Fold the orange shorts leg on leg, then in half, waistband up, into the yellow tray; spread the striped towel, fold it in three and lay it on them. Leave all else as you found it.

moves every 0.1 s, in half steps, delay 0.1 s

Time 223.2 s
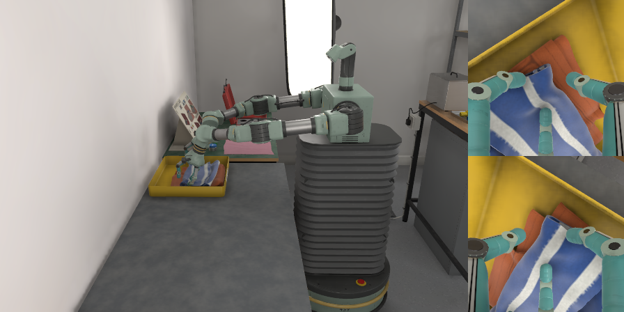C522 R445697736459591502591541495058t500463646i532518646m468518646e534631762 L443697679459591502409459504058t500537647i532481646m468481647e529629646

R506496500
hold
hold
R506482500t500495500i504502500m496502500 L506484498t500504500i504498500m496498500
R506468500t500487500i511507500m488507500 L506470498t500512500i511494500m489494500
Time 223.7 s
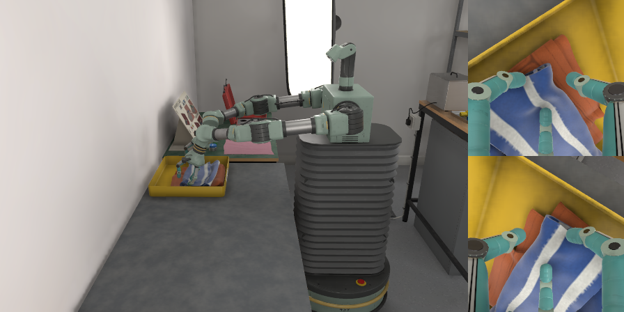C522 R445697736459591502591541495058t500463646i532519646m468518646e534631762 L443697679459591502409459504058t500537647i532481646m468481647e529629645

R507454499t500480500i518510500m482510500 L507454499t500520500i518490500m482490500
R509450498t500477500i522513500m478513500 L509448498t500525500i522488500m478488500
R510444499t500474500i523513500m477513500 L510444499t500523500i523487500m477487500
R511442501t500476500i518510501m482510501 L511442498t500523500i522488500m479488500
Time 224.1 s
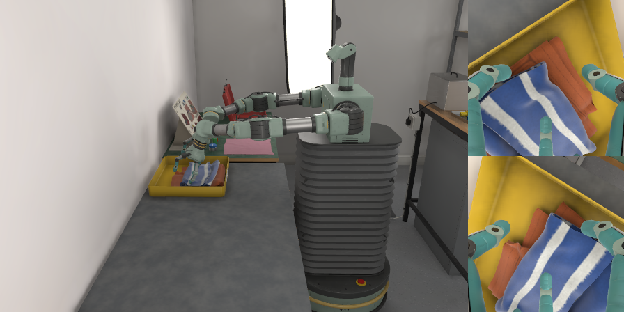C522 R446690736459591502591541495106t500439647i553530647m447530647e534627764 L443690679459591502409459504106t500562647i552470647m448470647e528625643

R513438500i514508500m485508500 L511440498t500514500i515491499m485491499
R514438498i508505499m492505499 L513438497t500507500
R518438500501500502500t500498500 L517436496500502503500t500505499
R523438502501500504500 L523438496501502504500t500503499
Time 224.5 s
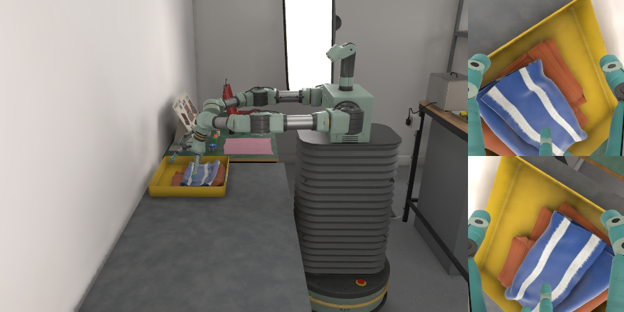C522 R447680735459591502591541495142t500419647i570541647m429541647e534621768 L445680679459591502409459504142t500580647i571459646m429459647e528618640

R528436502 L529438494501500504500
R535436504500500506500 L535438491501500504500
R544436505500500506500 L542436490500500506500
R551438507500500506500 L549436487500500506500
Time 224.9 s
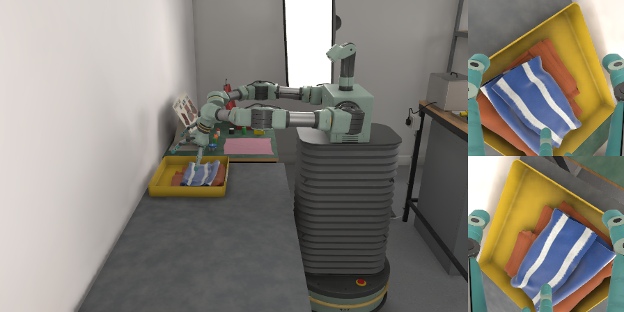C522 R452670736456590502590544495142t500418647i571541646m429541646e535614774 L449670678456590502410456505142t500582646i571459646m429459647e529611633

R558440506501500504500 L556438486500500506500
R563440509501500504500 L562440483501500504500
R569442509501500504500 L568442481501500504500
R574444510500500506500 L574444481501500504500
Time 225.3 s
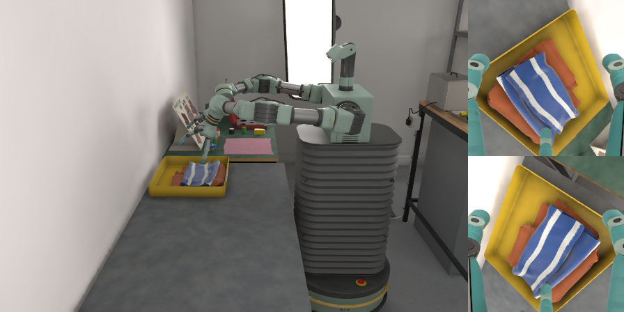C522 R461660737453588503588547496142t500418647i571541646m429541646e539607784 L458660676453588502412453505142t500582646i571459646m429459647e532603622

R580448510 L578448480501500504500
R581452512498500504500 L580452479501500504500
R583456513500500503500 L581456478500500503500
R581460512501500504500 L581460478500500503500
